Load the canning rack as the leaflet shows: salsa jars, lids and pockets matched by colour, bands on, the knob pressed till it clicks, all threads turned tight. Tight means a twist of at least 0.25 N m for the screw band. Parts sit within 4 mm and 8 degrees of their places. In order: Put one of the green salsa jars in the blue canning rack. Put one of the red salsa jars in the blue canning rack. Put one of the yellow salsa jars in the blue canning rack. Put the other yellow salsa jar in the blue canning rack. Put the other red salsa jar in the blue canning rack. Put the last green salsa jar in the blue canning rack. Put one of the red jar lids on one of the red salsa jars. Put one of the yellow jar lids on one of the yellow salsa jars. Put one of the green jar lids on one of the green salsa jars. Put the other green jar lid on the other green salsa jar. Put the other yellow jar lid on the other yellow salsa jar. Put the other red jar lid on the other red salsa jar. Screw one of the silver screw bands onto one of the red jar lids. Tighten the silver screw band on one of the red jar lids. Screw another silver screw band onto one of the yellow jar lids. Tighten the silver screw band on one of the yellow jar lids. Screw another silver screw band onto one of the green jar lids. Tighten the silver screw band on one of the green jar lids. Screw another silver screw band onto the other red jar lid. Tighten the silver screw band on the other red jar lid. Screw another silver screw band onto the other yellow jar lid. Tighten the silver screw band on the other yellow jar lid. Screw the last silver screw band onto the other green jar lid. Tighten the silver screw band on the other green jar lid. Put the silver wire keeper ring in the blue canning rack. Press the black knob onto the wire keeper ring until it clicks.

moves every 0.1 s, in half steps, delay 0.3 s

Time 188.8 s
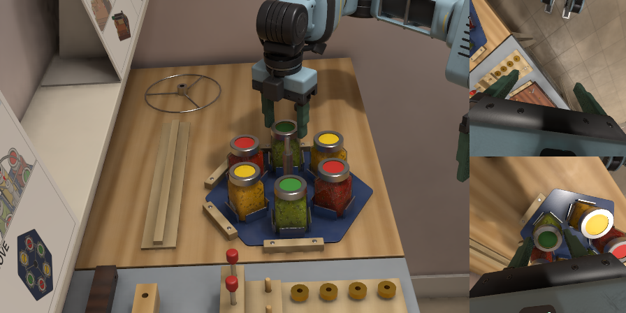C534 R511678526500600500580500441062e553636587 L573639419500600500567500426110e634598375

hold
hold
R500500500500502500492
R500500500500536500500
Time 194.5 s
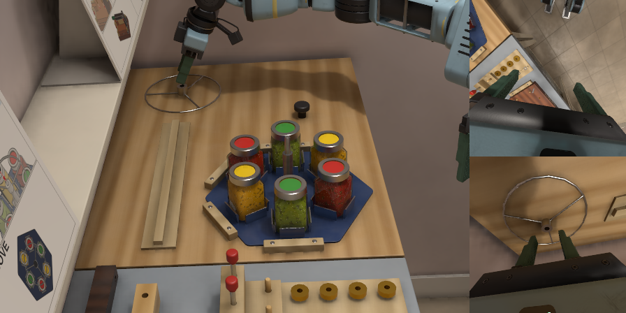C534 R455689605460591501499501400043e552638586 L573639419500600500567500426110e634598375

R500508500
R500520500
R500530500
R497534499498500501500
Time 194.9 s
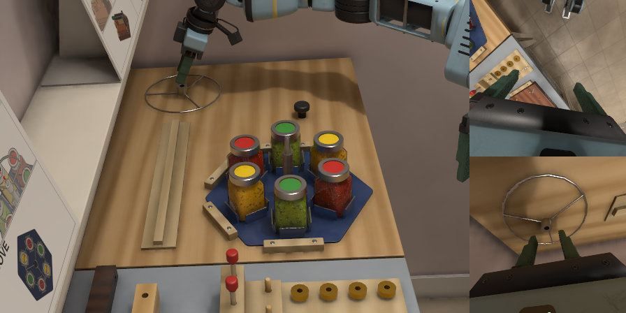C534 R455689605459591501499501400043e552638586 L573639419500600500567500426110e634598375

R498528501
R500516500
R502506499
hold
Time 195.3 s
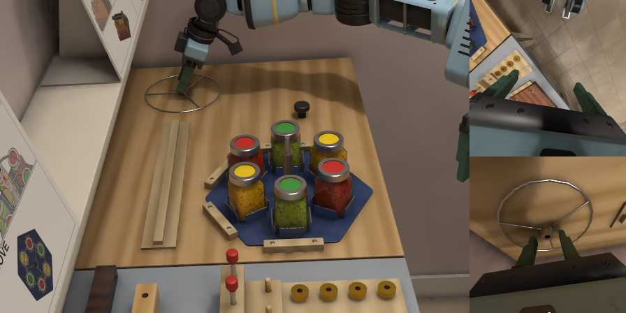C534 R454696605459591500499500400043e551638586 L573639419500600500567500426110e634598375

hold
R500500500500500500471
hold
hold
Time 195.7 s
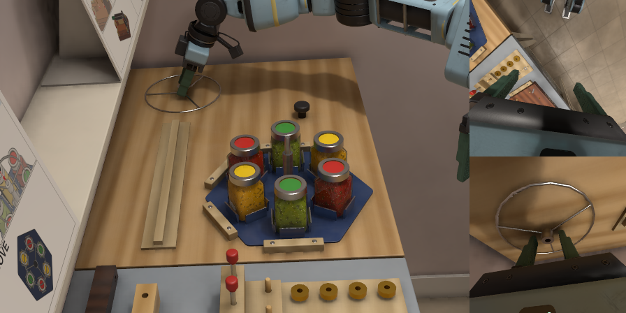C534 R455697604459591500499500400043e551639586 L573639419500600500567500426110e634598375

hold
hold
R500494500
R500484500
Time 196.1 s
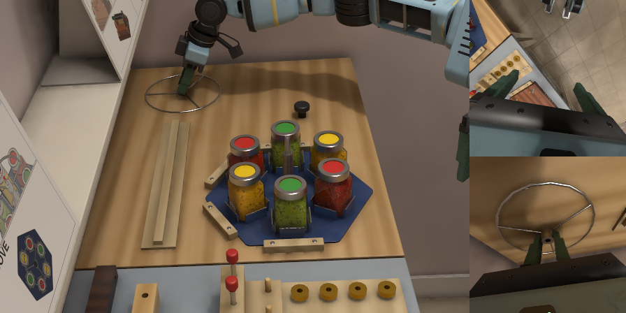C534 R455697604459591500499500400023e551639586 L573639419500600500567500426110e634598375

R504476500
R512470497
R527456483500496500500e534500528
R544436468499490498500e546500535
R554428450499484498500e552508534
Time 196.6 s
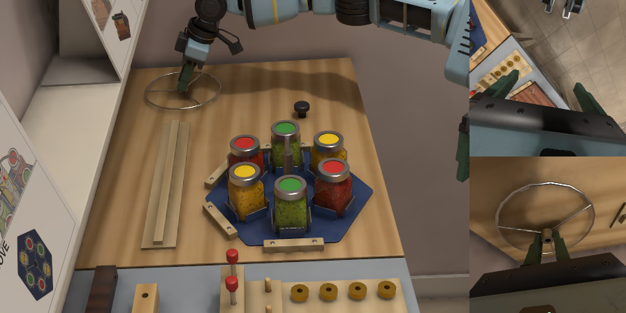C534 R455694604459591500499500400023e552639586 L573639419500600500567500426110e634598375

R556434435500480500500e550508530
R556444423500478500500
R555452414499474498500
R553458408499472498500
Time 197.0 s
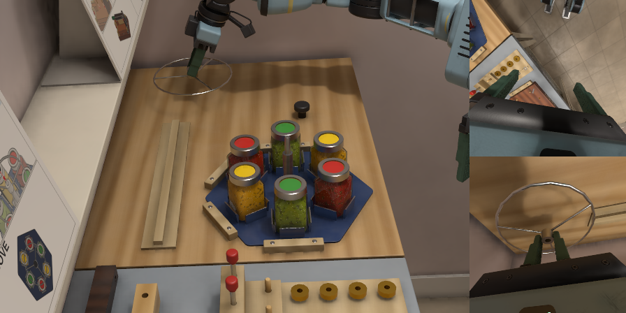C534 R463681598459591498506500400023e562640593 L573639419500600500567500426110e634598375

R554464405499472498500e521500511
R554468401497470499500
R551472400499470498500
R550474398499470498500
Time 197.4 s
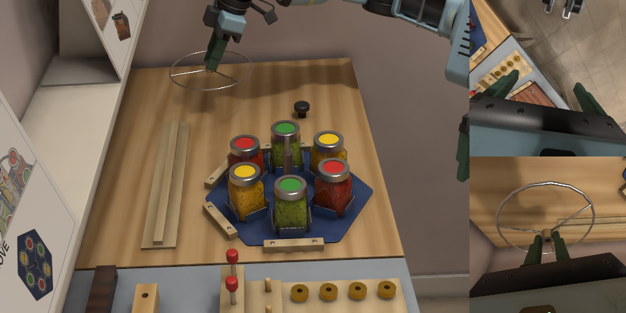C534 R475670579460591491524501403023e569642597 L573639419500600500567500426110e634598375

R550478396499468498500
R548482395497468499500
R548484395497468499500e480490491
R548488395499468498500
